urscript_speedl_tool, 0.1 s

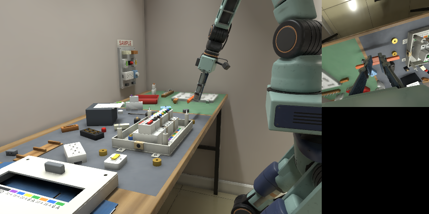R 165 210 1075, -27 96 10, -37 0 -93, 23. Base. Camera 1093, 0 23 97, 100 2 0

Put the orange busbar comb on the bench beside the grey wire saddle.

speedl(in_tool([0.064, -0.095, 0.163, 0.01, -0.17, 0.00]), a=5)
rq_move(255)
set_base([0.000, 0.000, 0.00])
